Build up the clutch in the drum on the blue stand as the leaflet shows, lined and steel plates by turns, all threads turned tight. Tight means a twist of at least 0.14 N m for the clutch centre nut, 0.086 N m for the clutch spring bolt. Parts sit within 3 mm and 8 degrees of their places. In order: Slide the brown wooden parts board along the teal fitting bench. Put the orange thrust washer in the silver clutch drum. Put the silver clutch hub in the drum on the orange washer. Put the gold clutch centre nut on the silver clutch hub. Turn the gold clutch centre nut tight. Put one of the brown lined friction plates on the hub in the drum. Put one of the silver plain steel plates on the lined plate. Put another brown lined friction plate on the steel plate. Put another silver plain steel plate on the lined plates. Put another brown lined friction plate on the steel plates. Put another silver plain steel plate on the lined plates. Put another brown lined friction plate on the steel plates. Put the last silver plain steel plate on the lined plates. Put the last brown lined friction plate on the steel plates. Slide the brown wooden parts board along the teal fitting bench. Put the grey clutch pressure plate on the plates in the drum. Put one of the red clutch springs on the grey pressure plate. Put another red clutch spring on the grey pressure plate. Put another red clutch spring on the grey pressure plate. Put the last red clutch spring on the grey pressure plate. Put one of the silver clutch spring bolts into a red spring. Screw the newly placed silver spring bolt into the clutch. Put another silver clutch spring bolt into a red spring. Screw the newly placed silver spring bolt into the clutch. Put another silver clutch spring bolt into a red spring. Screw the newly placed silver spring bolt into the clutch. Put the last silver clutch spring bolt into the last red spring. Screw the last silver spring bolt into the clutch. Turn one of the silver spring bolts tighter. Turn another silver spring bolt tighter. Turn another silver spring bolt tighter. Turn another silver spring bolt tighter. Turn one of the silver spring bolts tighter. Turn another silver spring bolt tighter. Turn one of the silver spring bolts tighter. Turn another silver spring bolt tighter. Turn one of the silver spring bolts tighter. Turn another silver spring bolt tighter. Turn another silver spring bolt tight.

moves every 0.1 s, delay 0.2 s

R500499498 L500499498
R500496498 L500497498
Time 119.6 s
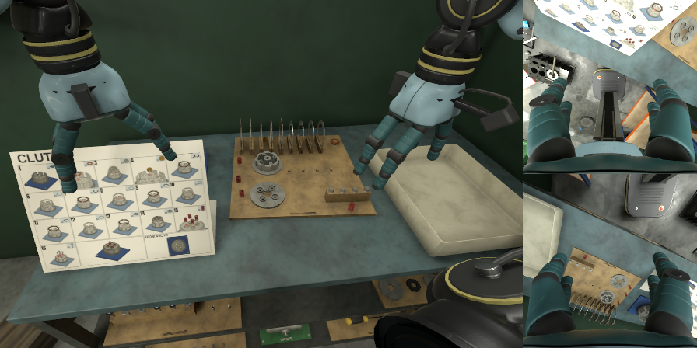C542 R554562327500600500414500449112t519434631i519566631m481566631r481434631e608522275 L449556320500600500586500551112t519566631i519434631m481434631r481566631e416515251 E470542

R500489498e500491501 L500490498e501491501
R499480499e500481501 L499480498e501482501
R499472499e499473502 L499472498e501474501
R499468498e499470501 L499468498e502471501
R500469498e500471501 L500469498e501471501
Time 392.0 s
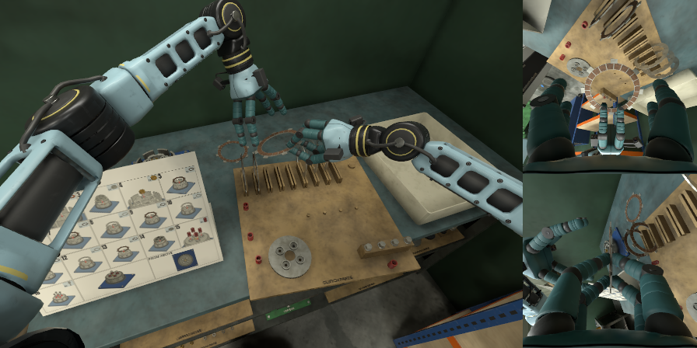C550 R520596357424544547538590477000t519496630i519508630m481507631r481495630e608572269 L504591366536591478552501586112t519566632i519434631m481434631r481566632e443553314 E510550

hold
hold
L499499499500500500500
hold
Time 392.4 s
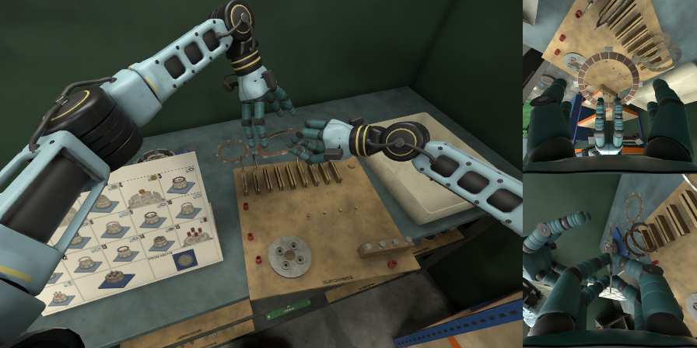C550 R520596357424544547538590477000t519496630i519508630m481507631r481495630e608572269 L506591365538590477552499585112t519566632i519434631m481434631r481566632e443554314 E510550

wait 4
L499500498
R498499499 L498501498
L497501498
hold
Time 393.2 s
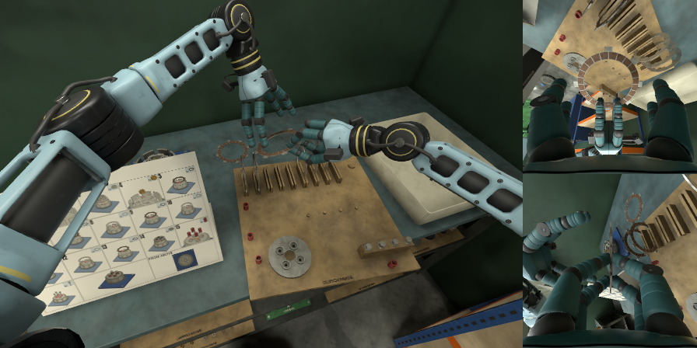C550 R520596357424544547538590477000t519496630i519508630m481507631r481495630e608572269 L506591366537590477552500585112t519566632i519434631m481434631r481566632e443553314 E510550

hold
hold
hold
L502506496500501501500
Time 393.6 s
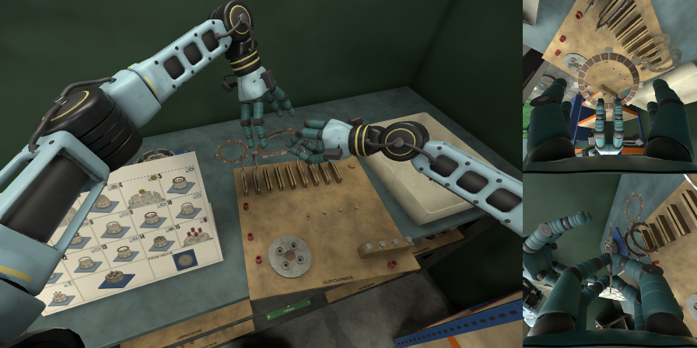C550 R520596357424544547538590477000t519496630i519508630m481507631r481495630e607572269 L506591366537590477552500585112t519566632i519434631m481434631r481566632e443554314 E510550

L505513494
L507518492
L508519491500501501500
L507518492
L506516493
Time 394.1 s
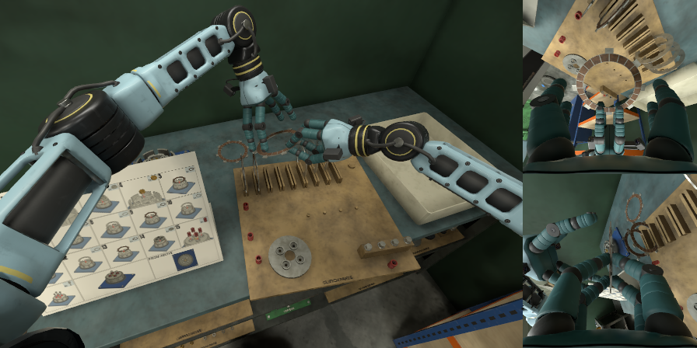C550 R520596357424544547538590477000t519496630i519508630m481507631r481495630e607572269 L507595364536590477553500585112t519566632i519434631m481434631r481566632e443556314 E510550

Rt500521488i500467475m500466475 L504511495
hold
hold
hold
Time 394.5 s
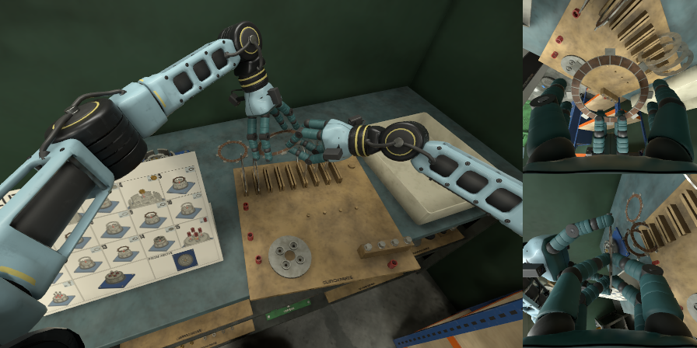C550 R520596357424544547538590477000t519495630i519508630m481507631r481495630e607572269 L509600363536590477554501584112t519566632i519434631m481434631r481566632e443558314 E510550

Lt500494499i500506500m500507500r500495499
Lt500488499i500512500m500513500r500488499
hold
Lt500490500i500511500m500510500r500489500
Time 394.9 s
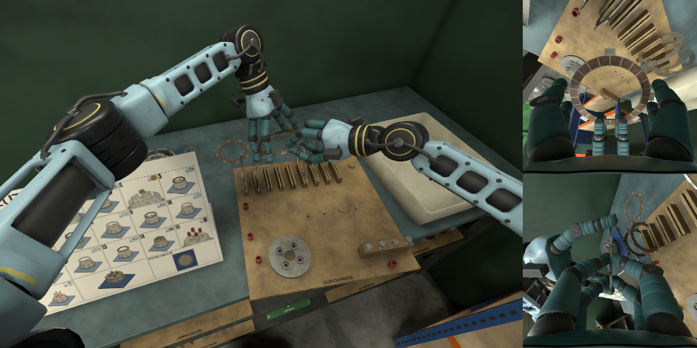C550 R520596357424544547538590477000t519495631i519508630m481507631r481495630e607572269 L509600363536590477554501584106t519560631i519439632m481439631r481561631e443558314 E510550

Lt500497502i500504502m500506502r500495502
Lt500493503i500511504m500513504r500489504
Lt500489503i500518504m500520504r500482504
hold
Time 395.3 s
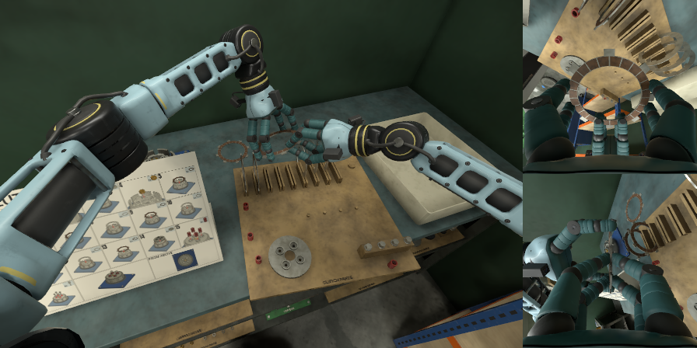C550 R520596357424544547538590477000t519495631i519508630m481507630r481495630e607572269 L509601363536590477554501584101t519558631i519441631m481441631r481559631e444558314 E510550

Lm500519503
Lm500518503
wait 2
Rt500511495i500481490m500481490r500516492
R500498498t500499500i500499500m500499500r500499500
Rt500498500i500502500m500502500r500498500
R501497498t500496500i500504500m500504500r500496500
R509494493t500492499i500508499m500508499r500493499
R519489487t500491500i500509500m500508500r500492500 L498499499
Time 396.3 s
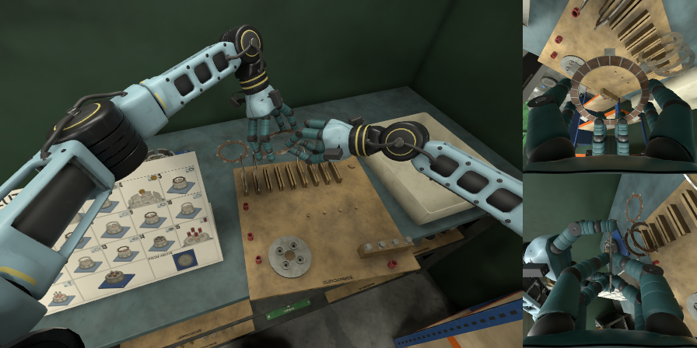C550 R520595357424544547538590477001t519493631i519510631m481510631r481492631e608572269 L509600363536590477554501584100t519558631i519442632m481442631r481558631e443558314 E510550

R531487482502500496500t500494500i500506500m500505500r500494500 L489500500500499502500
R537490483505499489500i500500501m500501500 L477502503501499503500
R530509498510496474500m500499500 L461504506503499505500
R518530516515493460500i500498500 L447506509504499506500
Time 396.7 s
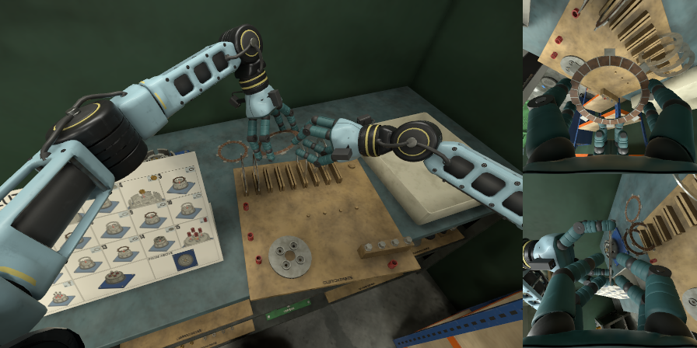C550 R526593354425545548539589478017t519485631i519518631m481516631r481485631e613570264 L508601363535591477553501585100t519558631i519442632m481442632r481558631e442558314 E510550

R508549532518490448500 L439507511504499507500
R503557540519488441500 L434507513504498507500
R502559541517487439500e454488549 L434507513504498508500
R502555539515487441500 L434507512504498508500
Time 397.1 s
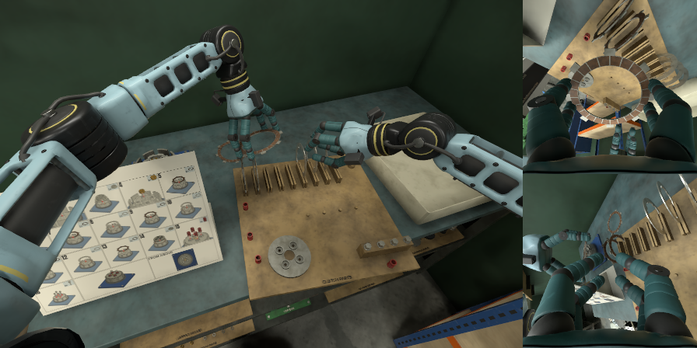C550 R532602358443564551572569494015t519485631i519516631m481515631r481485631e608566271 L493602366530594481552501585100t519558631i519442632m481442632r481558631e431558314 E510550

R502545532511488449500 L435506511504499508500
R502534525508491460500 L435507511505499508500
R501520515504494474500 L435508511505499508500
R501511507 L436509511505498508500
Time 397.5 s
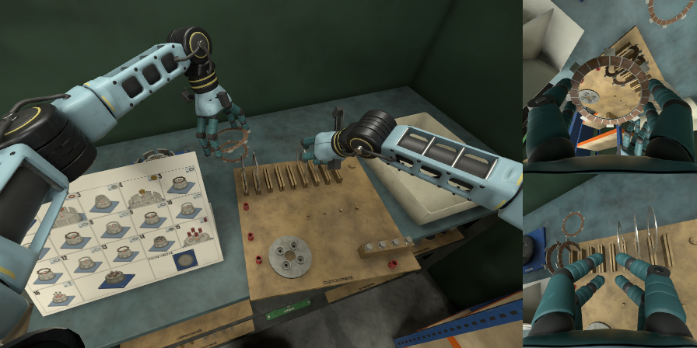C550 R534620370478580556598517513015t519485631i519516631m481515631r481484631e595564283 L472605371523596485550501586100t519558631i519442632m481442632r481558631e422558311 E510550

R501504502501499494500 L436513511505498509500
L438517511504498508500
L440523511504498508500
L442528510504498508500
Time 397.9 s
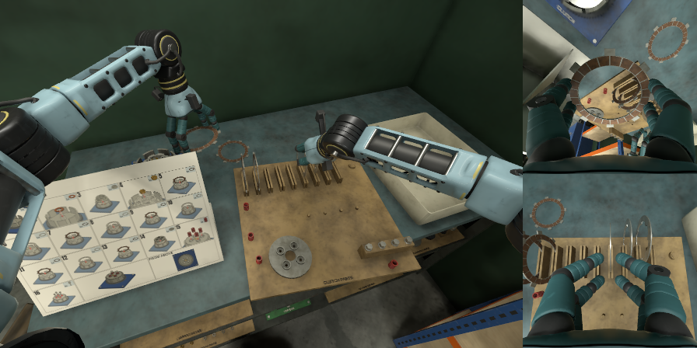C550 R535624373490581558598500517015t519485631i519516631m481515631r481484631e591564285 L452608375515598491549501587100t519558631i519442632m481442632r481558631e415558308 E510550

L444533510505498507500
L447538509505499507500
L451541508505499506500
L455543507504499506500
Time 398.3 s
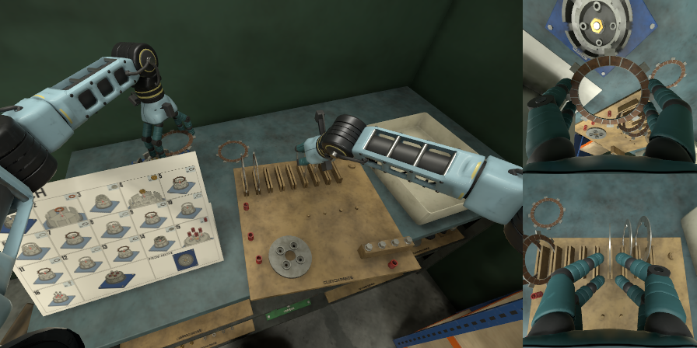C550 R535624373490581558598500517015t519485631i519516631m481515631r481484631e591564285 L434617379508600495547501588100t519558631i519442632m481442632r481558631e411560306 E510550

L463538506504499505500
L471530504503499505500
L482519502
hold
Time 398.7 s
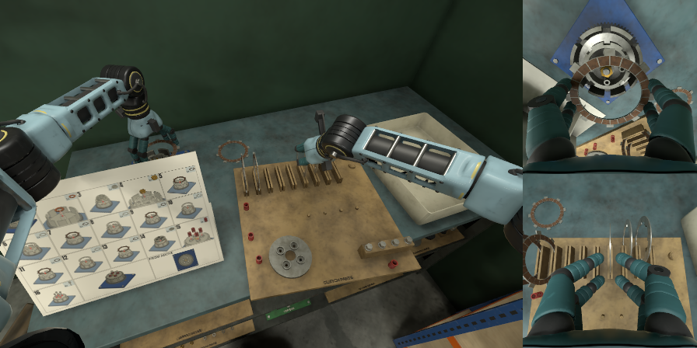C550 R535624373490581558598500517015t519485631i519516631m481515631r481484631e591564285 L420630381503600499546500589100t519558631i519442632m481442632r481558631e413564306 E510550

hold
hold
hold
hold
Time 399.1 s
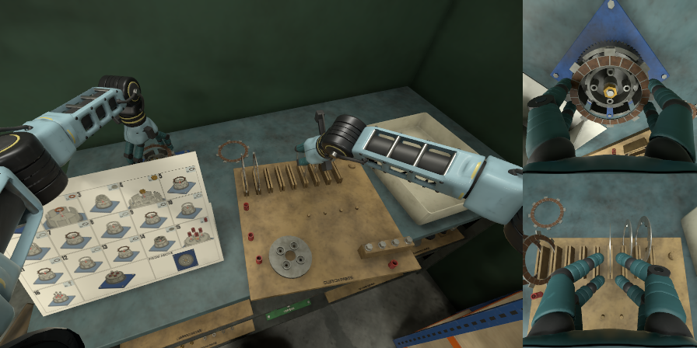C550 R535624373490581558598500517015t519485631i519516631m481515631r481484631e591564285 L417634382500600500546500589100t519558631i519442632m481442632r481558631e413565306 E510550

hold
hold
R502499498 L503498498
hold
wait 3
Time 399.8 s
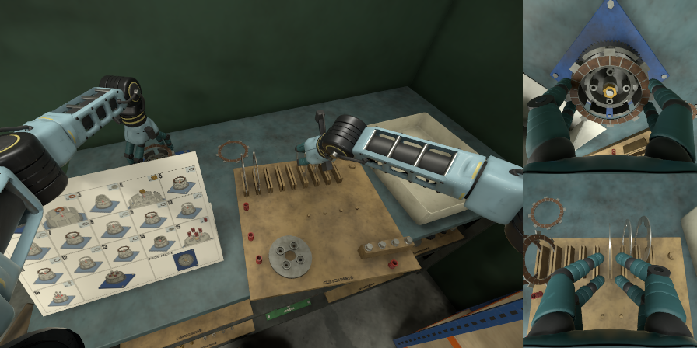C550 R535624373490581558598500517015t519485631i519516631m481515631r481484631e591564285 L417634382500600500546500589100t519558631i519442632m481442632r481558631e413565306 E510550

R500507504 L501505498500501500500
R499515509 L501511498
R498520512 L501512498
R498521513 L501508498501501500500
R498519512 Lt499488502i501516503m501518503r501482503
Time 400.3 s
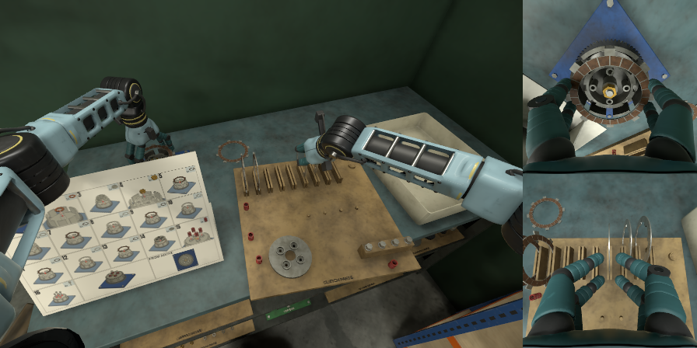C550 R534626375490581558598500517015t519485631i519516631m481515631r481484631e588565286 L417636382500600500546500589100t519558631i519442632m481442632r481558631e415566307 E510550

R499517510
R499512507
hold
hold
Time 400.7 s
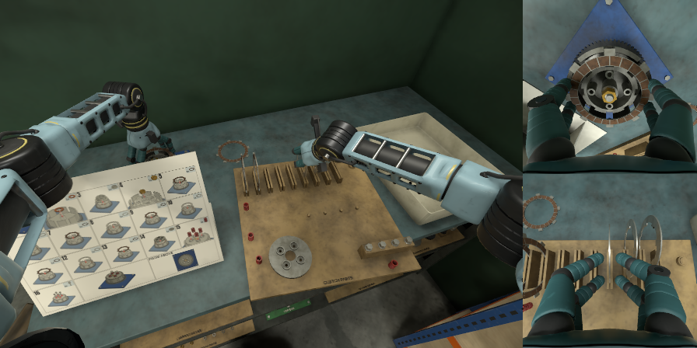C550 R534632379490581557598500517015t519485631i519516631m481515631r481484631e583568288 L417637382500600501547499588100t518557631i519441632m481442632r481558632e414567306 E510550

Rt500504500i500495500m500496500r500504500 Lt500492501i501513502m501514502r501487502
Lt500497501i500504501m500505501r500496501
Rt500504500m500496500 Lt500501500i500499500m500499500r500501500
Rt500505500i500495500m500495500r500504500 Lt500503500i500497500m500497500r500503500
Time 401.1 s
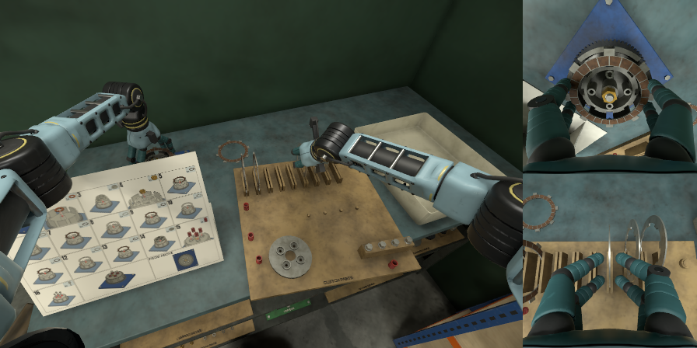C550 R534633380490581558598500517012t519486631i519514631m481514631r481486631e583569288 L417637382500600501547499588100t518557631i519441632m481441631r481558632e414567306 E510550

Ri500495500r500504500 Lt500505500i500496500m500495500r500505500
Rt500505500m500496500r500504500 Lt500508500i500495500m500494500r500507500
Rt500505500i500495500m500495500r500504500 Lt500506500m500496500r500505500
Rt500499500i500499500r500504500 Lt500503500
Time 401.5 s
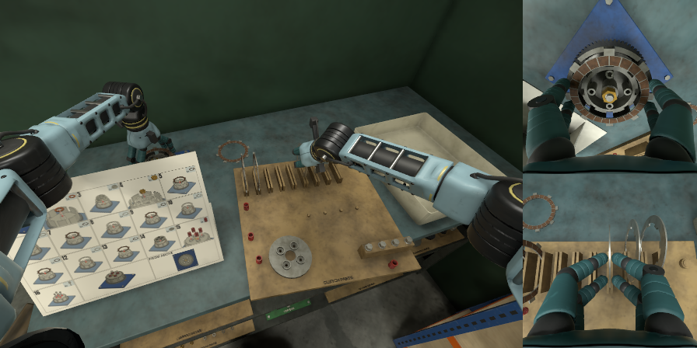C550 R534633380490581558598500517001t519491631i519508631m481509631r481490631e583569288 L417637382500600501547499588108t518562631i519437632m481437631r481562631e414567306 E510550

Rt500499500i500500499m500501500r500502500
Rt500509495i500486493m500487493r500512494
Rt500519490i500474484m500475484r500524485
Rt500524485i500466475m500466475r500533475
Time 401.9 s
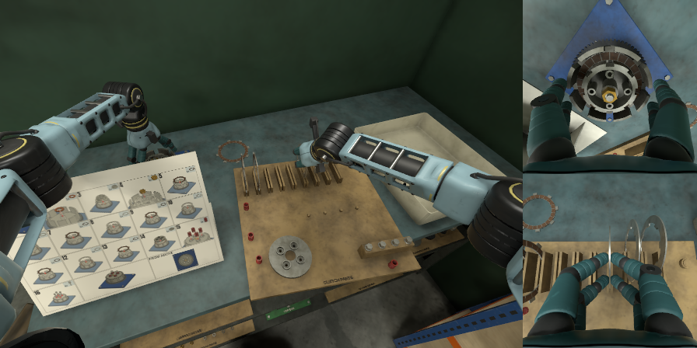C550 R534633380490581558598500517000t519491631i519508631m481508631r481492631e583569288 L417637382500600501547499588112t518566631i519434631m481434631r481566631e414567306 E510550

Rt500523486i500467476m500468477r500532477
Rt500522487
Rr500531478
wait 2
R501488498 L501487498
R501475498 L504474498
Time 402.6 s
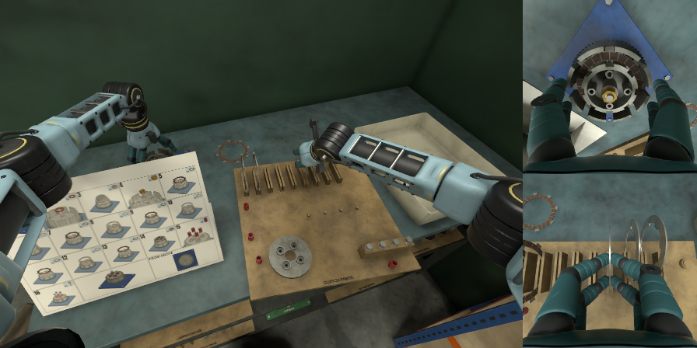C550 R534634380490581558598500517000t519495630i519506630m481506630r481494630e582569288 L417637382500600501547499588112t518566631i519434631m481434631r481566631e414567306 E510550

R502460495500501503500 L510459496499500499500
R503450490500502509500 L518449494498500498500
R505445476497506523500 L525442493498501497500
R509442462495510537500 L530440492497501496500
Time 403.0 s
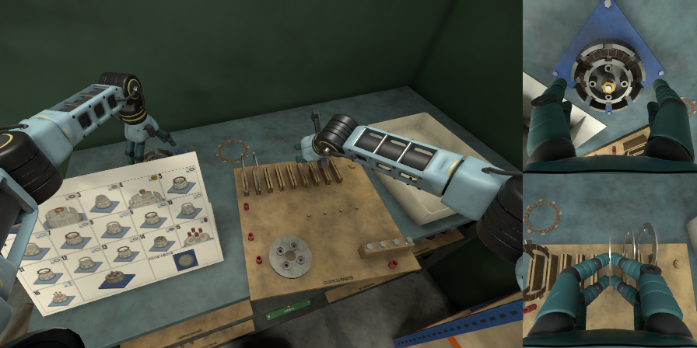C550 R534624379488581558599502516000t519495630i519506630m481506630r481494630e586565287 L420628382501600500547499588112t518566631i519434631m481434631r481566631e411563305 E510550

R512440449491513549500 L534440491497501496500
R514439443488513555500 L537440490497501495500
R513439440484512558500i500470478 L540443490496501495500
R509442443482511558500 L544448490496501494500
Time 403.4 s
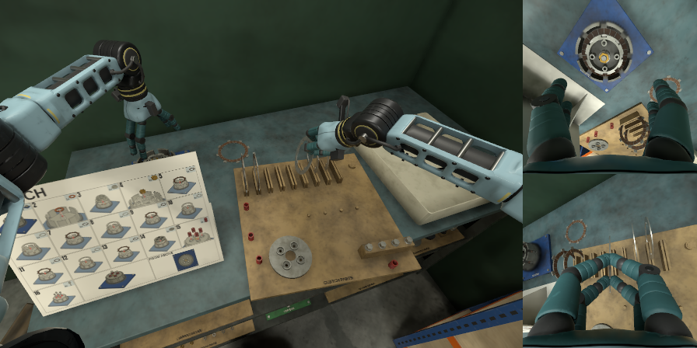C550 R536604364457572555586551501000t519497629i519504630m481506630r481494630e605564275 L430607380506600497548500588112t518566631i519434631m481434631r481566631e410557306 E510550

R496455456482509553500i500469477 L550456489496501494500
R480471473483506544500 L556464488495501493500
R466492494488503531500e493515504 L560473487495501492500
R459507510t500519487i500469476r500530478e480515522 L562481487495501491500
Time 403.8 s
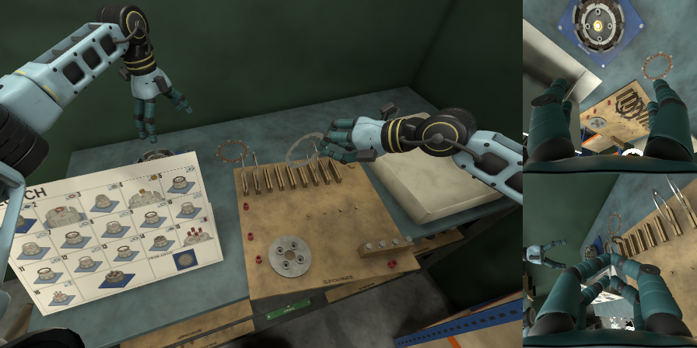C550 R535591352431552550551584483000t519496629i519505630m481506630r481494630e616567261 L444595378511599494549500587112t518566631i519434631m481434631r481566631e414552309 E510550

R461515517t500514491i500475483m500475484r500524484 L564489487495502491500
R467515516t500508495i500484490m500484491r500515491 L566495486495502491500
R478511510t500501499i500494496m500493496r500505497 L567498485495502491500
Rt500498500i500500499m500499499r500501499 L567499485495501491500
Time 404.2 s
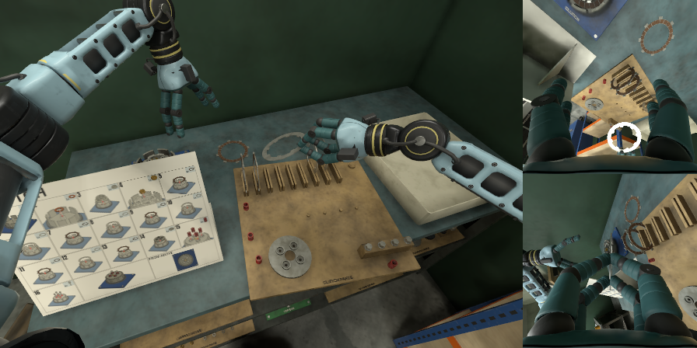C550 R523594355424544547538590477000t519495629i519505630m481506630r481494630e610571267 L464591374519597488550500587112t518566631i519434631m481434631r481566631e422551311 E510550

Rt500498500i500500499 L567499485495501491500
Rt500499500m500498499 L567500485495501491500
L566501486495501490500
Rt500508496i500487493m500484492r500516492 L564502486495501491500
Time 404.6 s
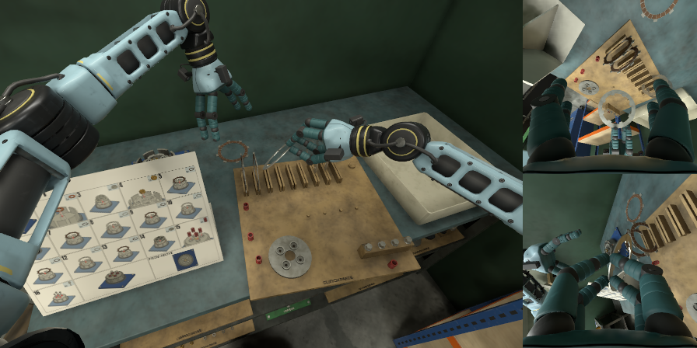C550 R520596357424544547538590477000t519493629i519507630m481508630r481491631e608572269 L484590370528594483551501586112t518566631i519434631m481434631r481566631e431553314 E510550

Rt500509495i500486492r500515492 L555502488496501492500
Rt500497502i500502502m500500502r500500502 L543501490497501494500
Ri500504503r500500502 L527500493
Rt500496502
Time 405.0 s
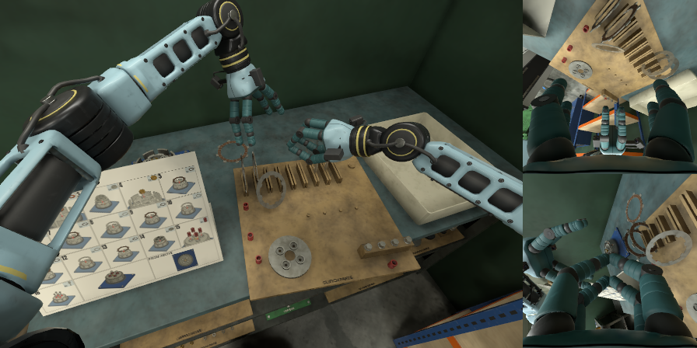C550 R520596357424544548537590477000t519494629i519506629m481505630r481494630e608572269 L502591366535591478552501585112t518566631i519434631m481434631r481566631e442553314 E510550

Rt500500501i500500501m500499500r500502500
Rt500502500i500498500 L500500498500500499500
hold
Rt500503500i500498500
